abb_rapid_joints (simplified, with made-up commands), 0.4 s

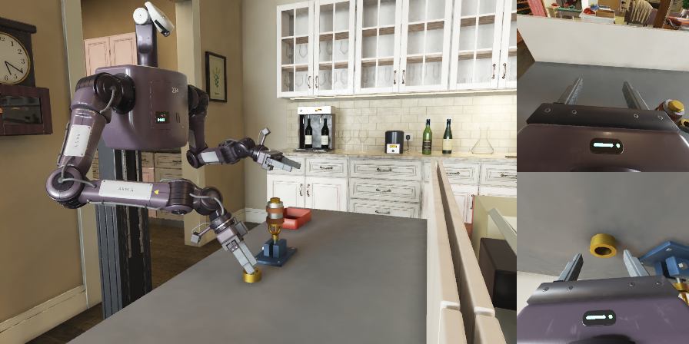R joints 7 32 -31 98 -24 -50 38, 532 -154 39, 56 13 -82, -40 91 -13, 76. L joints -25 30 -11 134 18 -37 -162, 500 231 261, 95 0 -31, 0 -100 0, 76. Torso joints 793. Base. Camera 977 -976 420, -45 88 -14, 89 45 -1
T_ROB_R: MoveAbsJ [6.8,31.8,-30.7,98.5,-23.8,-50.4,38.1], v10, fine, tool0;
T_ROB_R: g_MoveTo 76.5;
T_ROB_L: MoveAbsJ [-25.2,30.4,-10.6,134.4,17.6,-36.7,-161.7], v10, fine, tool0;
T_ROB_L: g_MoveTo 75.8;
Set_torso [793.4];
Set_base [0.0,0.0,0.0];

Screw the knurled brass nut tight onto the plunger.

T_ROB_R: MoveAbsJ [20.6,35.6,-39.2,94.8,-45.5,-51.3,16.5], v150, fine, tool0;
T_ROB_L: MoveAbsJ [-25.2,30.4,-10.6,134.5,17.7,-36.7,-161.7], v10, fine, tool0;
Set_base [-0.2,0.0,0.0];
